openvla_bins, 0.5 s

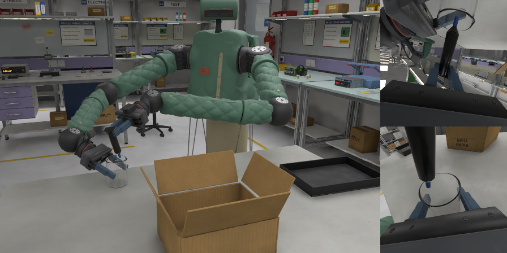R -247 152 1140, 85 50 -19, -35 26 -90, 69. L -257 17 1098, -55 53 -65, 82 16 -56, 22. Camera 1379, 0 -96 -28

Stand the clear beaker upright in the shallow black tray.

128 128 128 128 128 128 151 131 176 145 128 129 129 1
